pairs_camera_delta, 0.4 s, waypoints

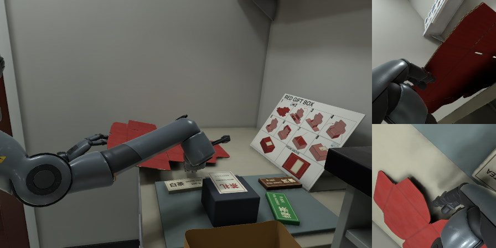R 27 86 848, -17 -38 91, 9 91 40, 96, tips 17 -13 122, 29 106 123, 6 107 125, -18 107 121. L -330 120 961, 64 30 70, -38 92 -5, 96, tips 17 13 122, 29 -106 123, 6 -107 125, -18 -107 121. Base. Camera 1275, 5 -96 -27

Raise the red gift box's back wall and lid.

R: position x=+0 y=+0 z=+0 thumb thumb_x=+0 thumb_y=+0 thumb_z=+0 index index_x=+0 index_y=+0 index_z=+0 middle middle_x=+0 middle_y=-1 middle_z=+0 ring ring_x=+0 ring_y=+0 ring_z=+0 | L: position x=+15 y=-56 z=-12 rotation rx=+0.2 ry=+0.1 rz=-0.2 thumb thumb_x=+0 thumb_y=+0 thumb_z=+0 index index_x=+0 index_y=+0 index_z=+0 middle middle_x=+0 middle_y=+0 middle_z=+0 | base forward=+0 left=+0 turn_left=+0.0
